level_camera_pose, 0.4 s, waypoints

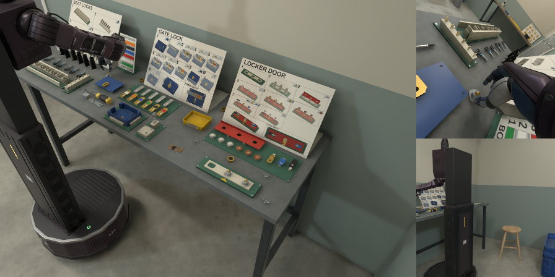R -549 954 1569, 0 100 0, -93 0 36, 19, tips 13 18 105, 13 62 106, 5 37 62, -9 34 55, -18 33 50. Base. Camera 1803, 0 68 73, 100 0 0
R363739642500600500407500536019t500500500i500500500m500500500r500500500l500500500 B500500500

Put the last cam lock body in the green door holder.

R363739642500600500407500536012t500506498i500494499m500500499r500500499l500500499
